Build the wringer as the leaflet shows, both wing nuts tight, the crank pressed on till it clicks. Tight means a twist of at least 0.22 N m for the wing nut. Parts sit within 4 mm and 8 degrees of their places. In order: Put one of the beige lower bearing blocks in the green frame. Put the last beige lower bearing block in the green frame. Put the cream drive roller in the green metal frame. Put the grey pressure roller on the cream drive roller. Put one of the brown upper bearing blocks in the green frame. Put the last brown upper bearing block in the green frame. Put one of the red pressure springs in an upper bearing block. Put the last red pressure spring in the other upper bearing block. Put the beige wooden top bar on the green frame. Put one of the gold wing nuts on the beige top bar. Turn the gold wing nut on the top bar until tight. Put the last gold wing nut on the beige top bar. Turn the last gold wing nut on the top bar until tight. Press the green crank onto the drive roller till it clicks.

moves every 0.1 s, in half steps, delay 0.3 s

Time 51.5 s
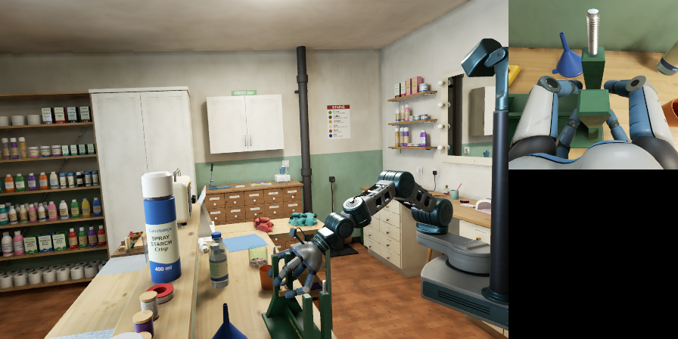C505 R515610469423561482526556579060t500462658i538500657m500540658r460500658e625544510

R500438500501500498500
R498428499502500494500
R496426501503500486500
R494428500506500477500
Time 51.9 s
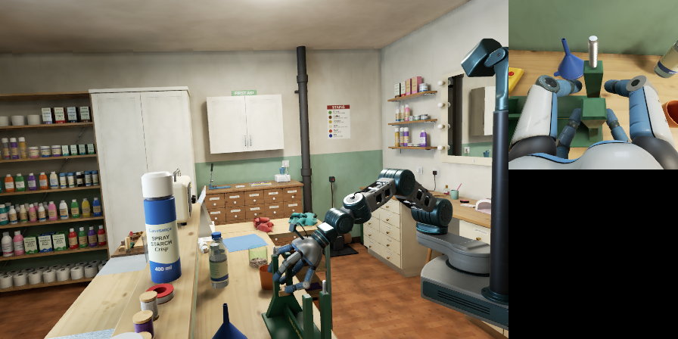C505 R515605469423561482526556579060t500460658i539500658m500540657r461500657e626542511

R490434499509500467500
R487440496510500459500
R489438496510500459500
R492432497510498465500
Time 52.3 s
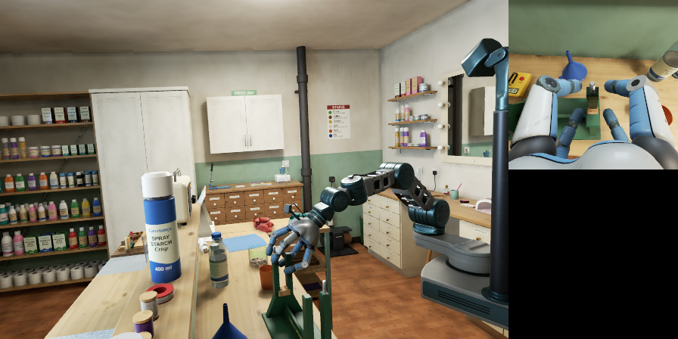C505 R515590469429568483531552580060t500460658i539500658m500540657r461500657e625536511

R504430508512494477500
R516436522515486486500
R534450543519474494500
R549466563526464498500
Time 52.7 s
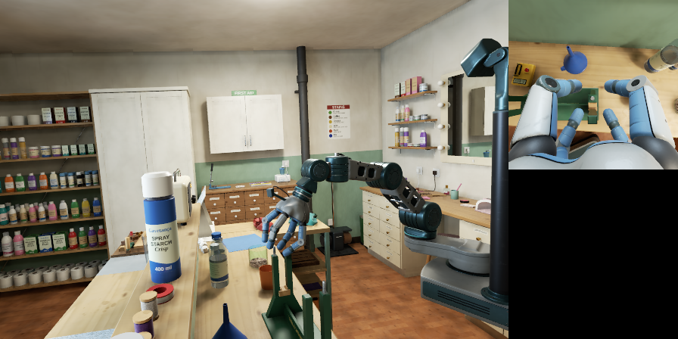C505 R513577469450586488542536583060t500460658i539500658m500540657r461500657e610535504

R562484580532454500500
R569496584534448501500
R571502591534446499500
R571500591535444497500
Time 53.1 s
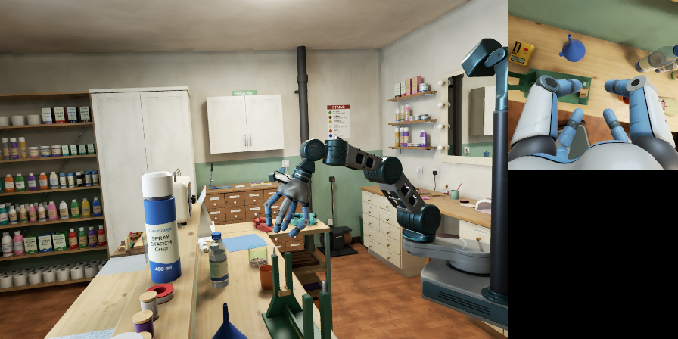C505 R519566477457590492528522593060t500460658i539500658m500540657r461500657e612528504

R572500587535444495500
R572500587534444494500
R571500591534444494500
R571502591532444494500
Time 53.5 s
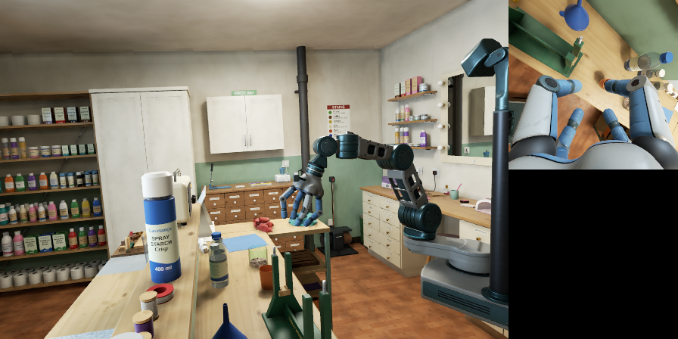C505 R534566496459591498489497599060t500460658i539500658m500540657r461500657e628519516

R569502589532444494500
R569500589532444494500
R571500589532444494500
R572500587532444494500
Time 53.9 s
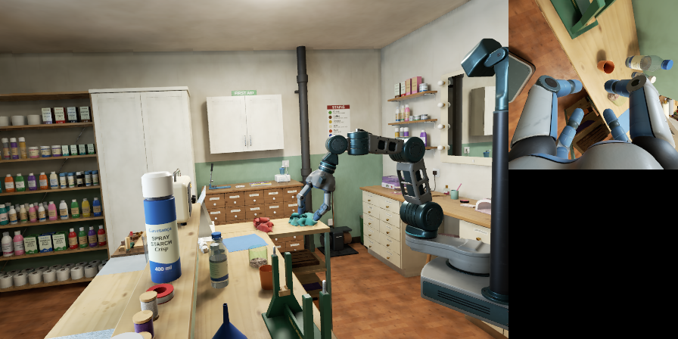C505 R549566514461592504450475583060t500460658i539500658m500540657r461500657e644515525

R571500589532444492500
R569502589533444490500
R569502589534446486500
R568500586534446482500
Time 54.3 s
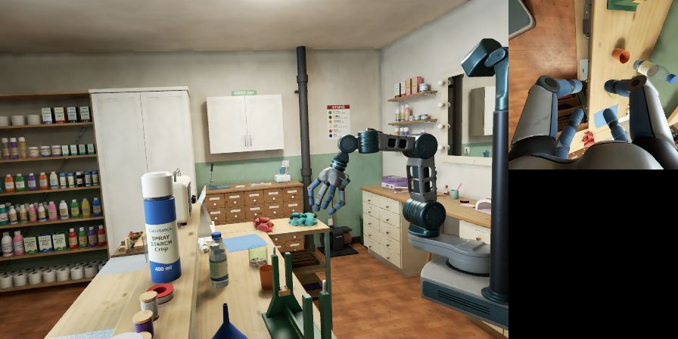C505 R564566533461592509421462549060t500460658i539500658m500540657r461500657e660513533

R563500578528452480500
R551502568523460482500
R536502550517470487500e516500509
R523500531511480491500
